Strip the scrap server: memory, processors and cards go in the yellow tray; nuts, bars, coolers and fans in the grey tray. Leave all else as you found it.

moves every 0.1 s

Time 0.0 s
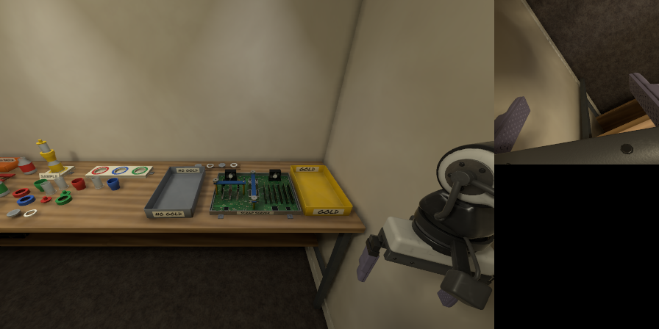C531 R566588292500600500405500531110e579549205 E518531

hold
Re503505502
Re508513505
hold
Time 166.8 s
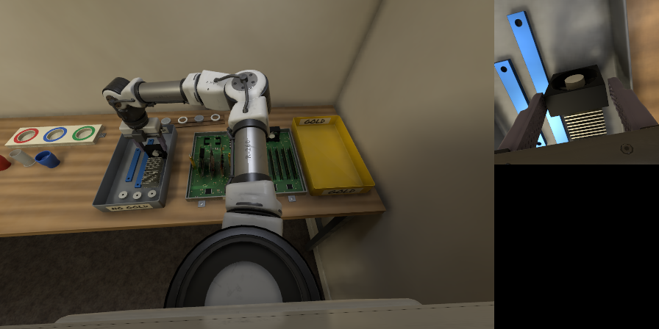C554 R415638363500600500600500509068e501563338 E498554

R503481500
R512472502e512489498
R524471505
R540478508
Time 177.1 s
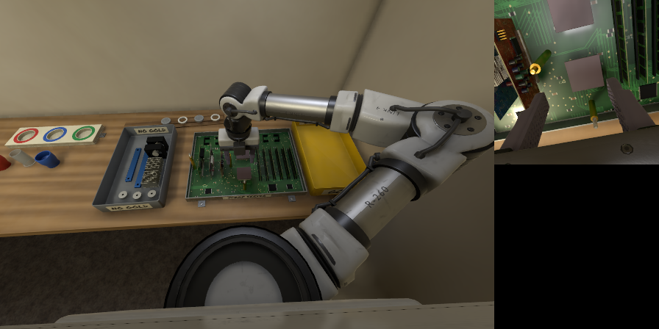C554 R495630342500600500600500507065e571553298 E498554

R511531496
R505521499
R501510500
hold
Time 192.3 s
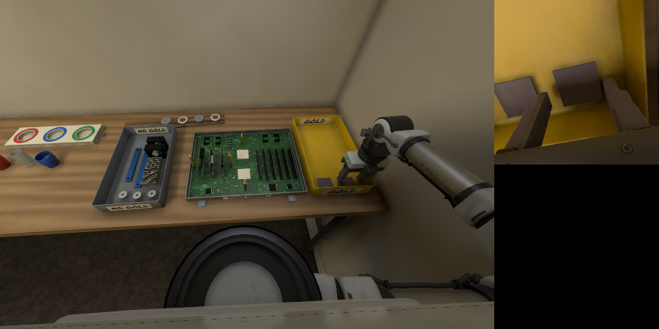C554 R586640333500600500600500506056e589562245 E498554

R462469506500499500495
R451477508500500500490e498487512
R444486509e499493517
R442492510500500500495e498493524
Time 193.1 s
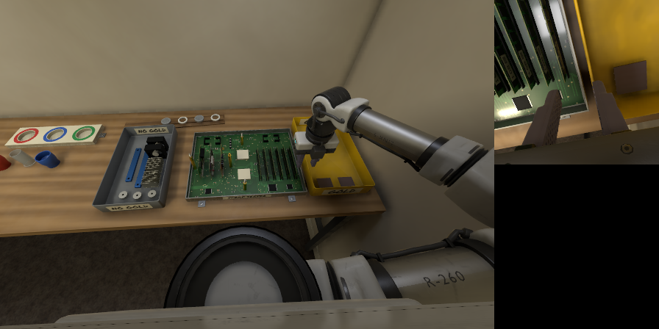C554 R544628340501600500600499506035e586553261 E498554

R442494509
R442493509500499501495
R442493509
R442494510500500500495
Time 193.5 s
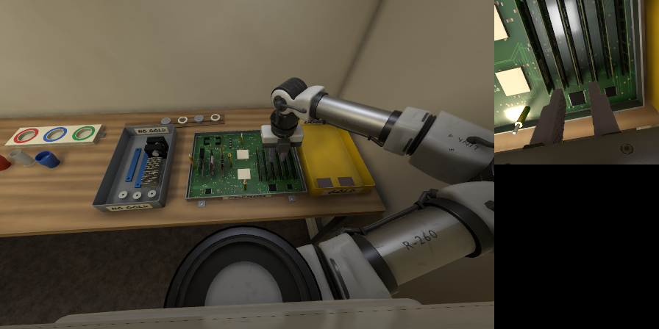C554 R521625343500600500600500507025e581550277 E498554

R441494510
R441494509500500500495e475497547
R442493509
R443494509
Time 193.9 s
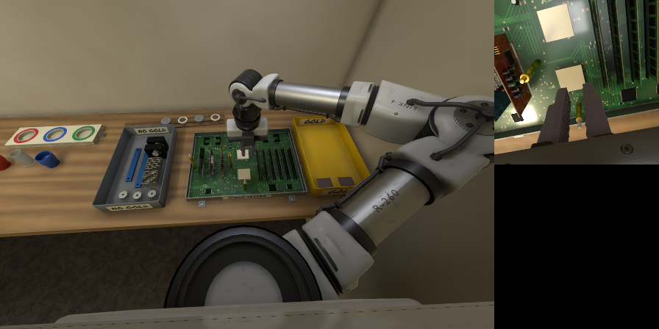C554 R498623347501600500600499507015e571548297 E498554

R446496509
R453500508
R469505505
R484508503
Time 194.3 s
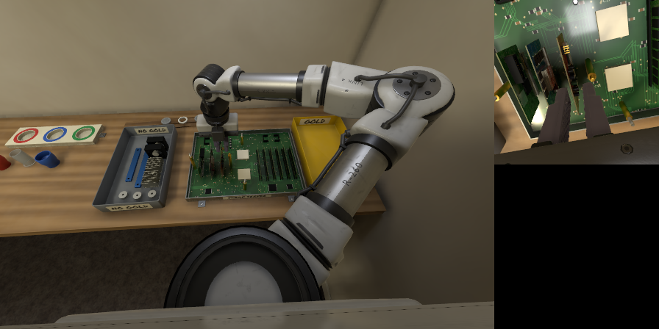C554 R479622350501600500600499507015e559547311 E498554

R495507500
hold
hold
hold
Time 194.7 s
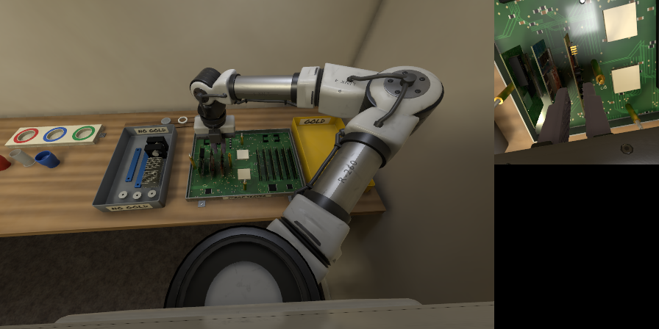C554 R478624350500600500600500507015e558548312 E498554

R500506501
R500512501
R500516500
R500515500
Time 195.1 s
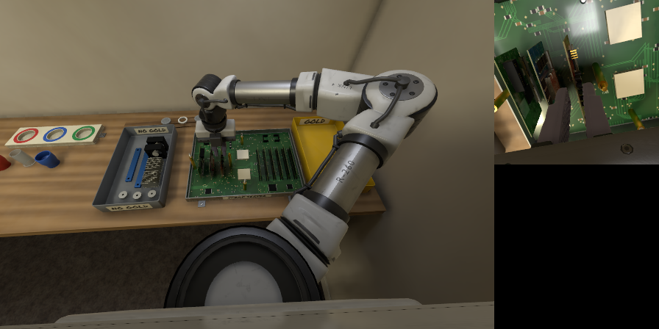C554 R478629350500600500600500507015e558550313 E498554

R500512500
R500508500
R500504500
hold
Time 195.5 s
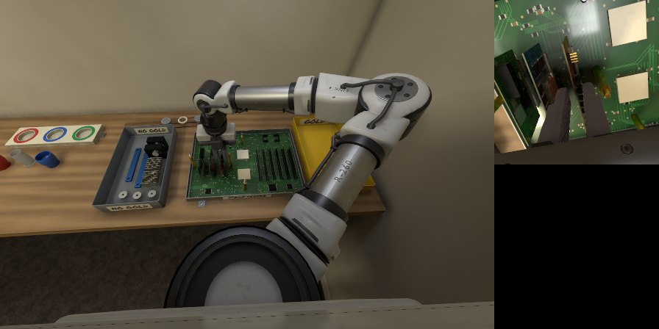C554 R478632350500600500600500507015e558551313 E498554

hold
R500500500500500500484
hold
hold
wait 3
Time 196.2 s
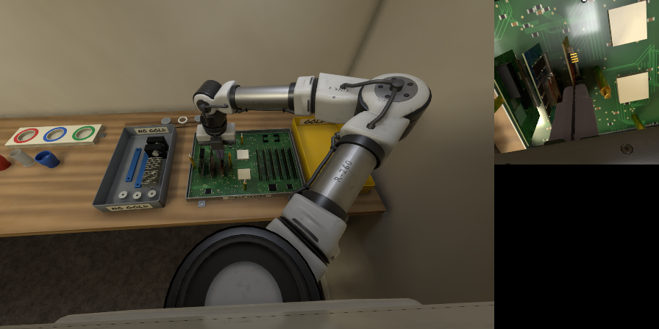C554 R478632350500600500600500507000e558551313 E498554

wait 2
R500494500
R500487500
R500475500
R501470499500500499500
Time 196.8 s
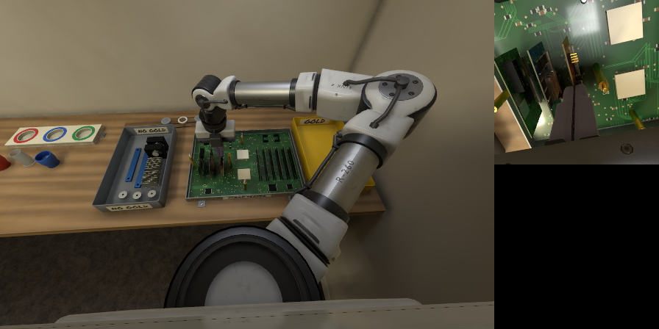C554 R478627350500600500600500507000e558549313 E498554

R502460500500500497500e498490497
R505453500500500495500e499493498
R515454501500500494500e503489492
R528462501500500494500e510494487
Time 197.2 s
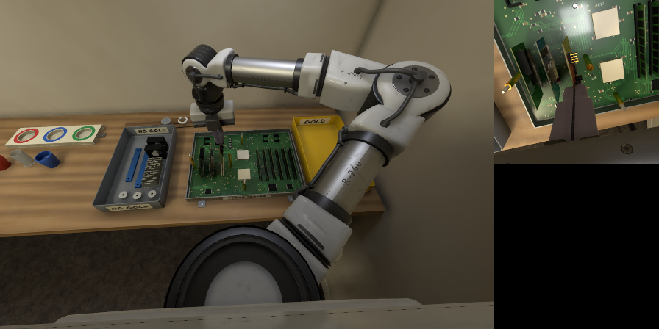C554 R480610351506600500600494507000e558545310 E498554

R542477501500500494500e520505482
R552490502500500493500e525508477
R557502502500500493500
R558508502500500493500
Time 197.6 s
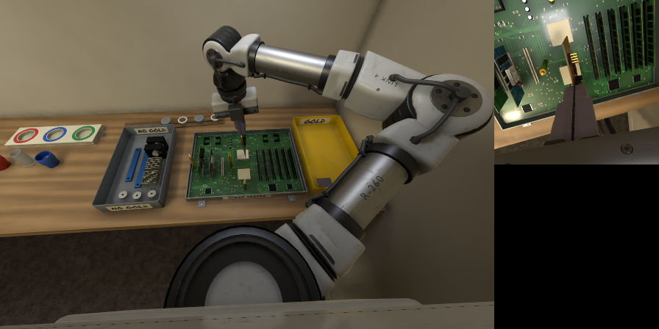C554 R499604351515599501599485507000e567546301 E498554

R557513502500500493500
R557515502501500493500
R557515502501500493500
R557514502500500493500
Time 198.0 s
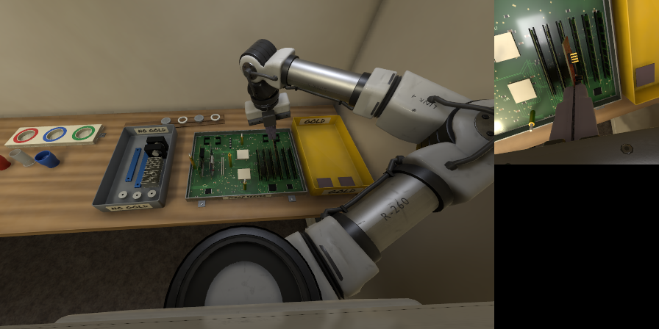C554 R522609352523597501597476507000e575548290 E498554

R557514502500500493500
R557515502501500493500
R556515502501500493500
R555516502500500493500
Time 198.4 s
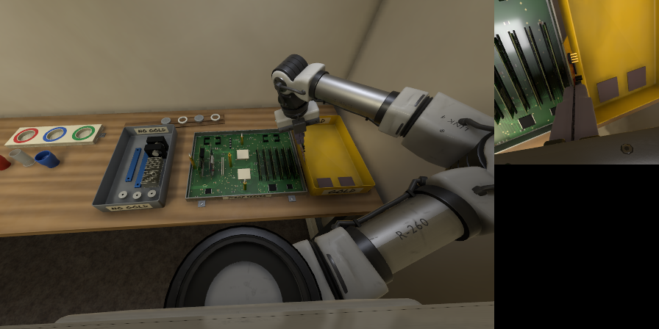C554 R545616353532595502594468507000e580549280 E498554

R553522502500500493500
R547529501501500494500
R534533501501500495500
R520532501501500496500
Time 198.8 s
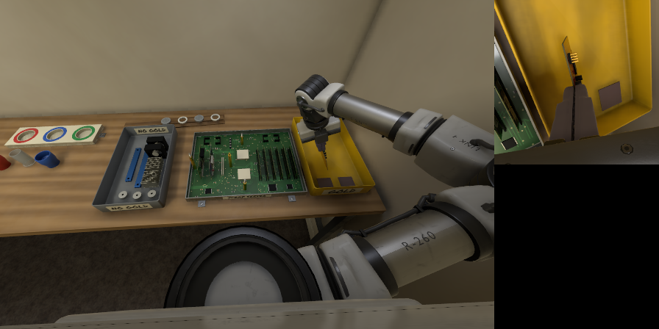C554 R564626353540592502591460506000e583553274 E498554

R508525501500500497500
R502516500500500498516
hold
hold
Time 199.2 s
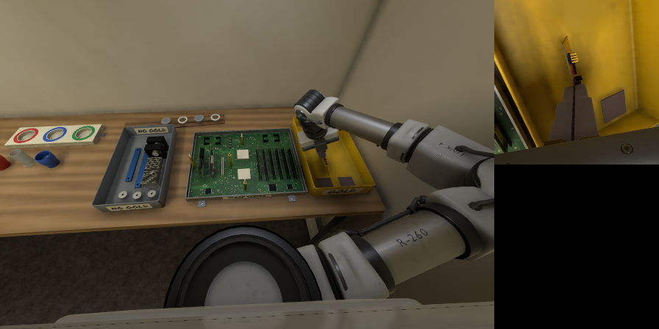C554 R566634353543590502590457507000e584556275 E498554

R500500500
hold
hold
hold
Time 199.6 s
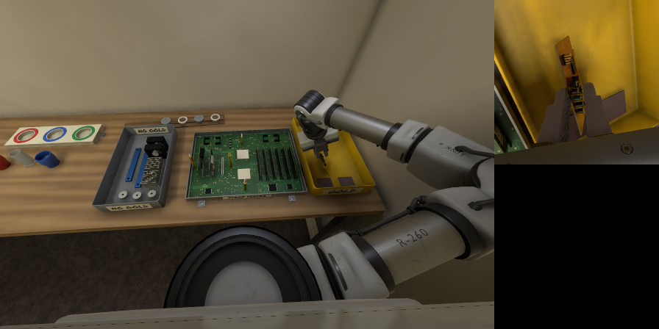C554 R566634353543590502590457507016e584556275 E498554

hold
R500492500e501500498
R498484500500500501500
R488480500500500502500
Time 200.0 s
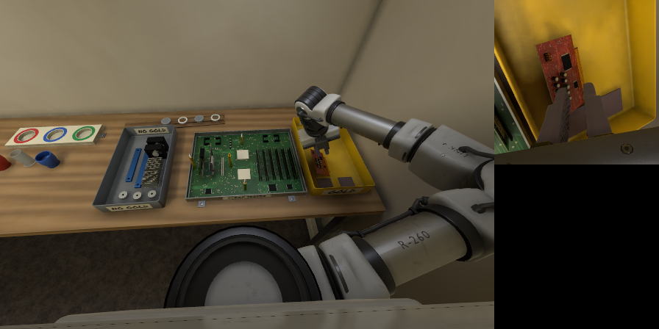C554 R566630353542591502590458507016e584556275 E498554

R475483499500500503500
R459488499500500505500
R449494498499500507500
R443496498499500507500
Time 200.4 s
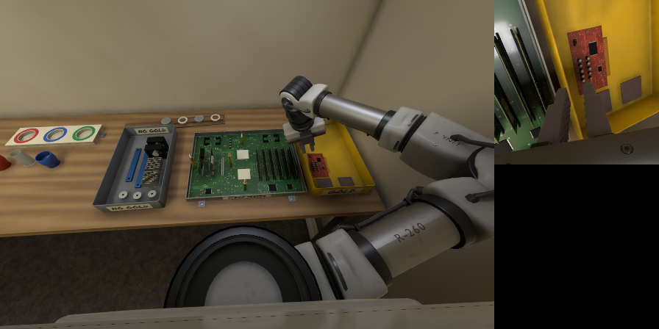C554 R549626353535594502593465507016e582555279 E498554

R443497498499500507500
R442497498500500508500
R443497497500500508500
R442496498499500508500
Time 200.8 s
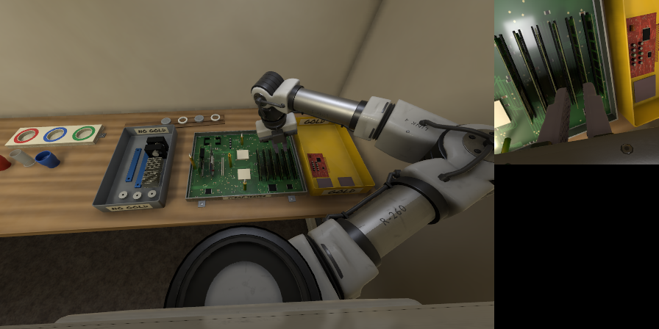C554 R526624352526597502596474507016e578556289 E498554

R442496498499500508500e485507529
R442496498499500508500e483509530
R443497498500500508500
R443496498500500508500
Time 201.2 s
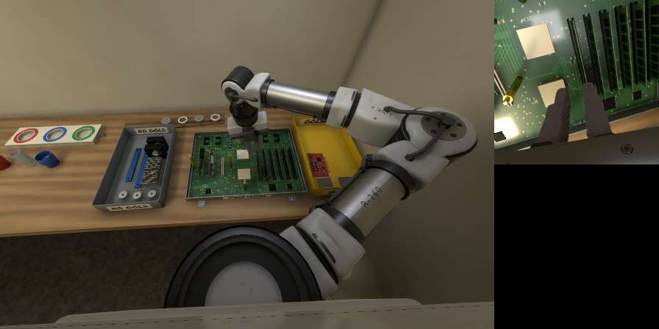C554 R502622351515599501599485507016e571558301 E498554

R443497498499500508497
R442496498499500507500
R443497498499500507500
R447499498500500507500
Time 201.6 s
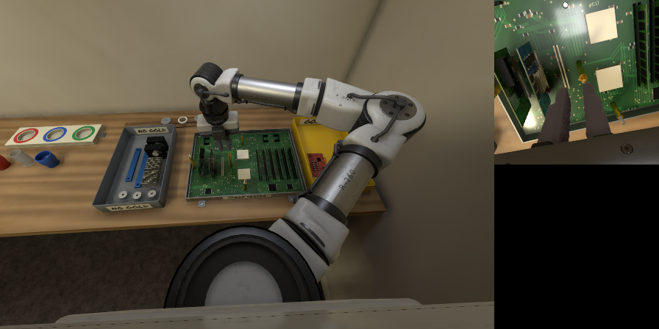C554 R479621350506600500600494507013e561559313 E498554

R455502498500500507500e479512521
R470506499500500505500e486511514
R484509500
R495507500500500501500
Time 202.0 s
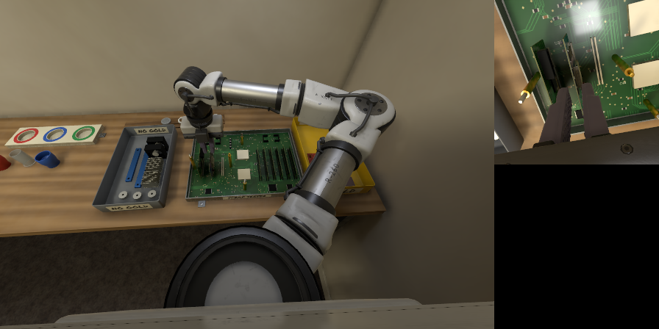C554 R468624350501600500600499507013e554563320 E498554

hold
hold
R500500500
hold
R500503500
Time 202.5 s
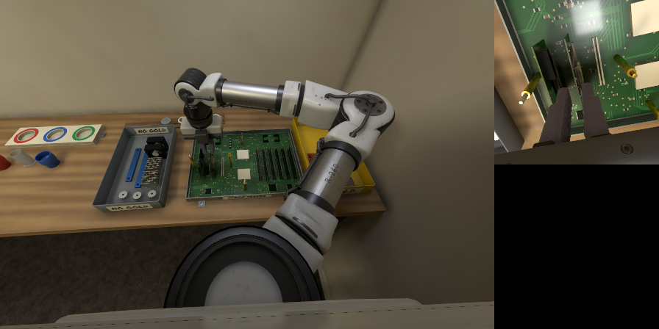C554 R468624350500600500600500507013e554563320 E498554

R500509500
R500514500
R500516500
R500514500
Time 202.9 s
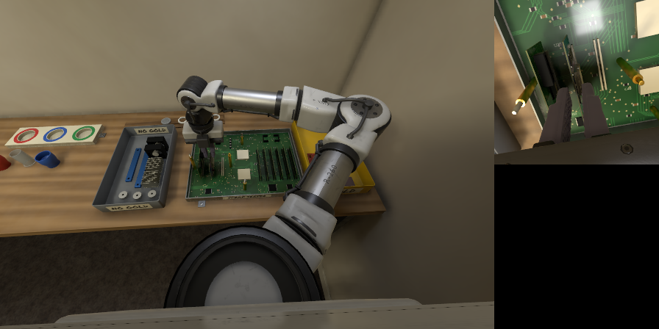C554 R468630350500600500600500507013e554565320 E498554

R500510500
R500506500
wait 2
R500500500500500500487
hold
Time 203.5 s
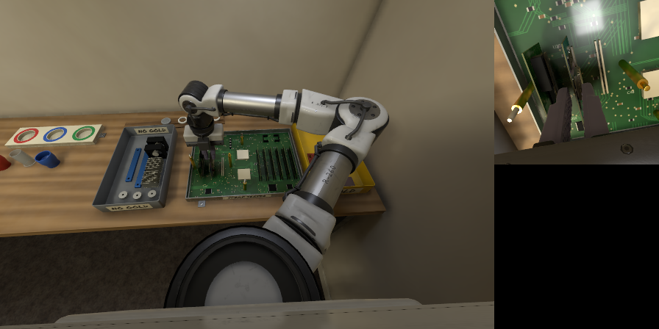C554 R468632350500600500600500507013e554567320 E498554

hold
hold
hold
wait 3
R500493500
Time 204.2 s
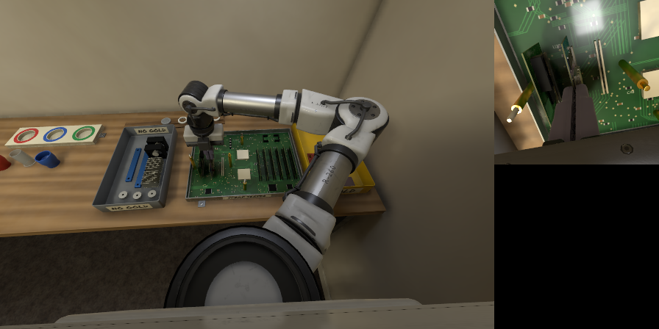C554 R468632350500600500600500507002e554567320 E498554

R500486500
R500475500
R501470500500500499500
R506461500500500497500
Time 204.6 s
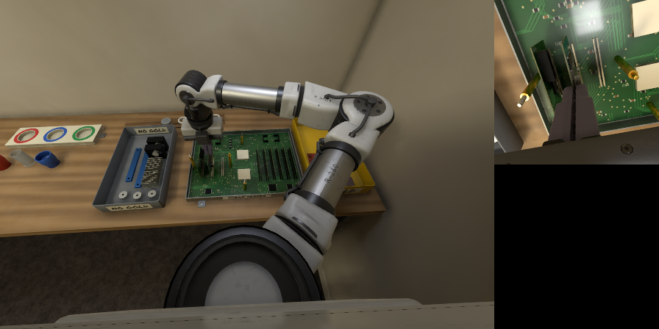C554 R469624350500600500600500507002e554563320 E498554

R513456500500500495500
R527461501500500494500
R541471502500500494500e519484479
R552485502500500494500e528494473
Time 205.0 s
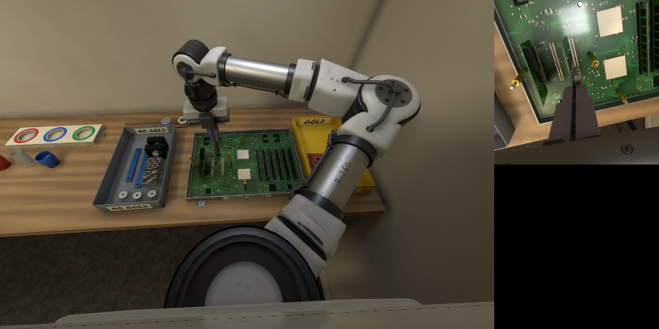C554 R478609350507600500599493507002e557553314 E498554

R557496502500500494500
R558504502501500494500
R559507502501500494500
R558509502500500493500
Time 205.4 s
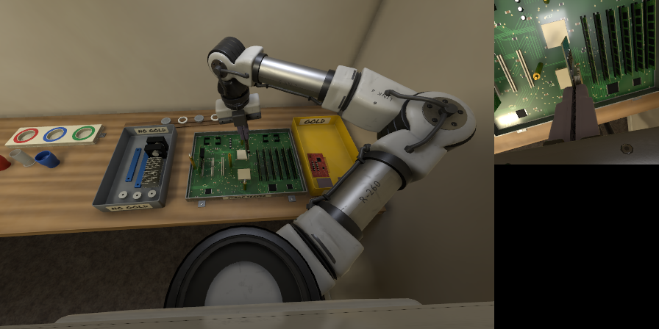C554 R501609351515599501599485507002e569553302 E498554

R558510503500500493500
R558510503500500494500
R559509502501500494500
R559509502501501494500
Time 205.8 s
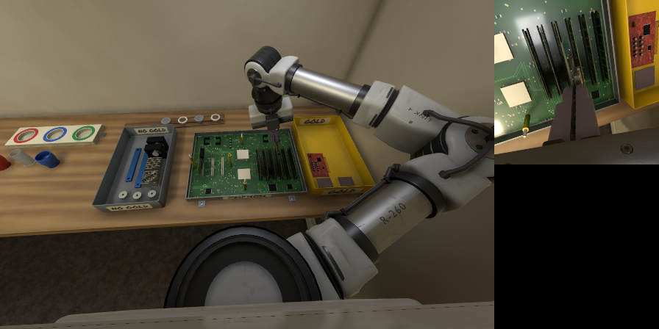C554 R525613352523597501597477507002e577554289 E498554

R558509502501500493500
R557510503500500494500
R557510503500500494500
R558510502500500494500e509506478
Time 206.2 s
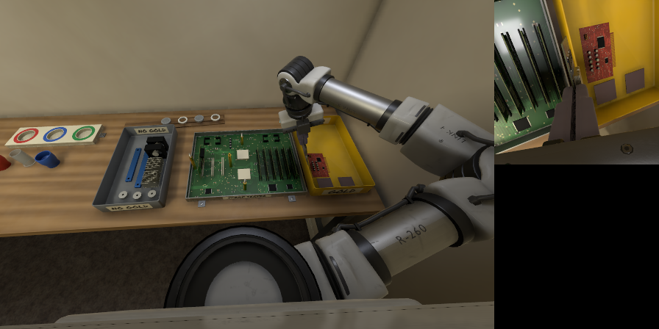C554 R548617353531595501595469506002e582555278 E498554

R557512502501500493500
R554518502501500494500
R548525502501500494500
R534530501500500495500
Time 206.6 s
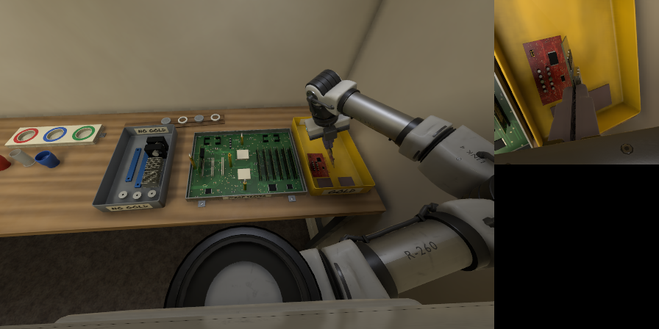C554 R570624354539592502592461506002e585558271 E498554

R519530501500500496500
R507524501
R501515500501500499514
R499506500
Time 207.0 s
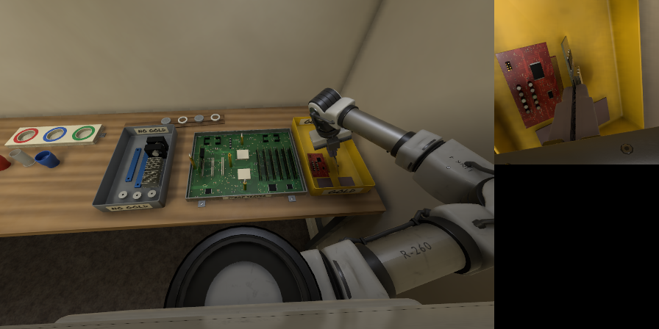C554 R575634354542591502590457506002e586562271 E498554

R499502500
hold
R500500500
hold
hold
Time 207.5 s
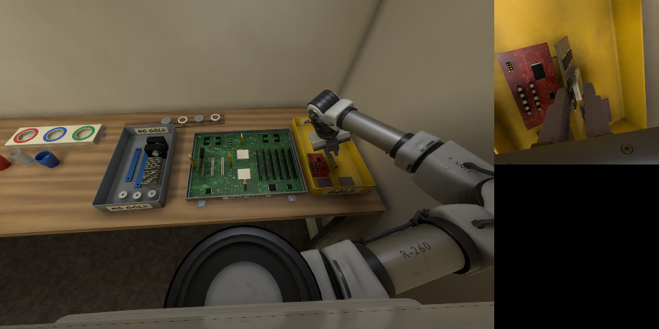C554 R575634354543590503590457506016e586562271 E498554

R500491500
R497483500
R486480500500500502500
R472484499499500503500
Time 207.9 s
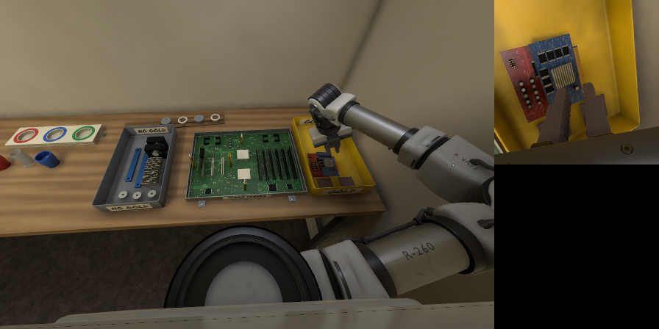C554 R573629354542591503591458506016e586560271 E498554

R456490498499500505500
R445494498499500506500
R440496498500500507500e494506522
R439497498500500507500
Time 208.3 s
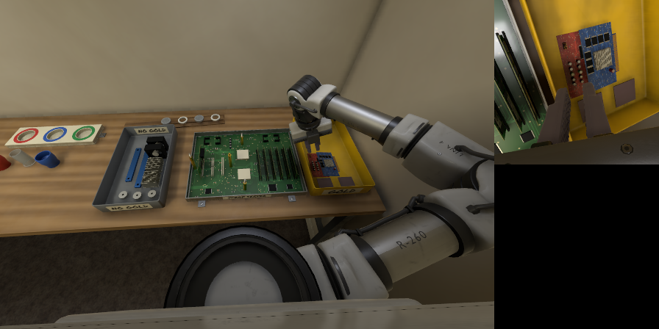C554 R553626353535594502593465506016e583559278 E498554

R439498497500500507500
R440497497499500507500
R440497498499500507500
R439497498499500507500
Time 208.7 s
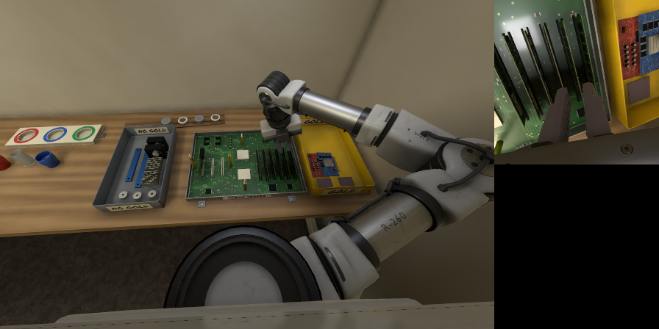C554 R529624352526597502596474506016e579561289 E498554

R439497498500500507500e482507533
R439497497500500507500e480507533
R440497497499500507500e478506533
R440496498499500507500e474504534
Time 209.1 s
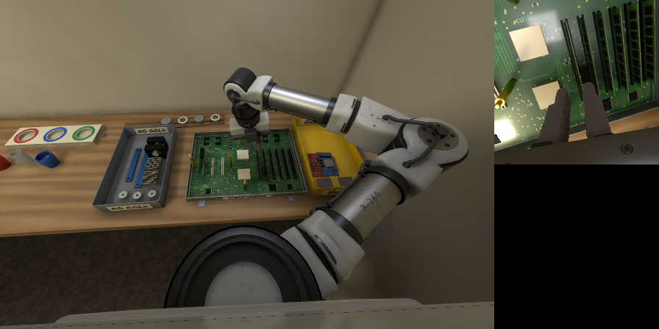C554 R504623351517599501598483506016e571563302 E498554

R440496498500500506500e472505534
R439497498500500507500
R439497498500500507500
R440497498499500507500
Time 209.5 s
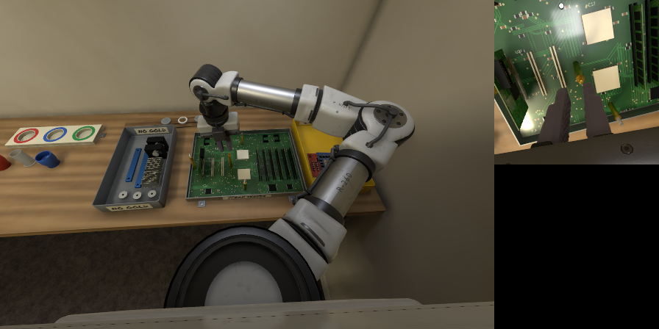C554 R480622350508600500599492506016e559565316 E498554

R444499498499500506500
R451502498500500506500
R468507498500500504500
R484509499500500503500
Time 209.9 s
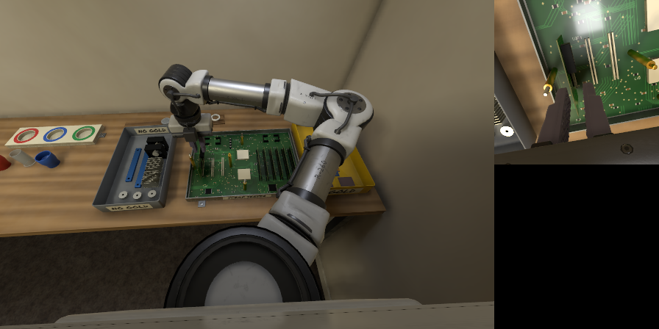C554 R461622349501600500600499506016e547566325 E498554

R494507500
hold
hold
R501500500
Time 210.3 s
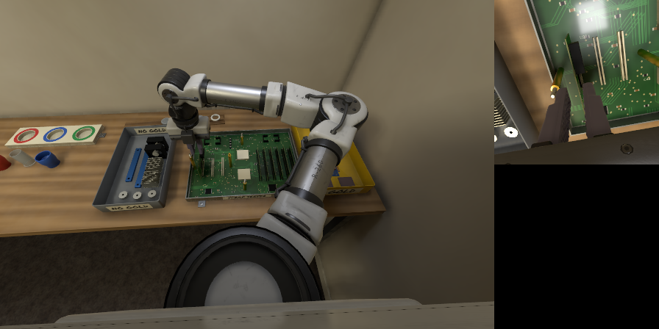C554 R459624349500600500600500506016e546567325 E498554

hold
hold
R500506500
R500512500
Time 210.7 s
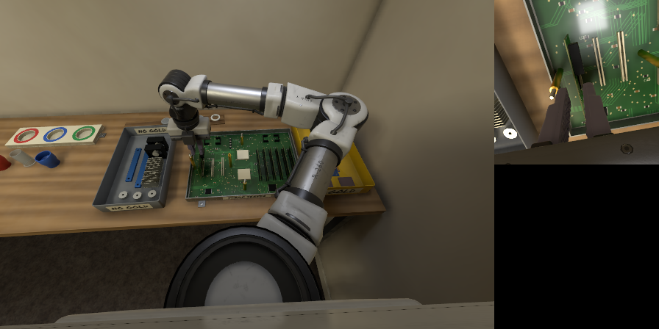C554 R459626349500600500600500506016e547568325 E498554

R500516500
R500515500
R500512500
R500509500
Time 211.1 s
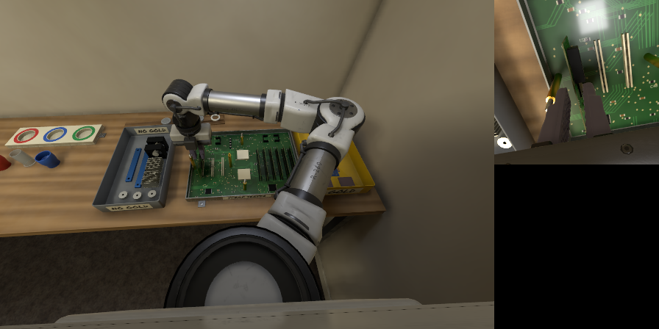C554 R459631349500600500600500507016e547570325 E498554

hold
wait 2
R500500500500500500484
hold
hold
